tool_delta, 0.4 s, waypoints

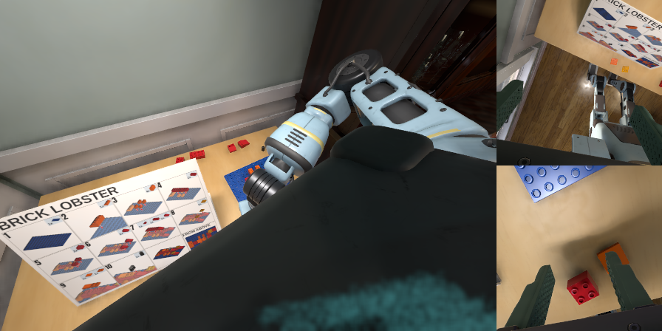R 33 548 192, -1 100 4, 96 0 29, 53. L -433 -23 -35, 0 100 0, 82 0 58, 110. Base. Head -35 54. Camera 611, 0 81 59, 100 0 0

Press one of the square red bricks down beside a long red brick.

R450492514501495465500 L500500500 B500500500
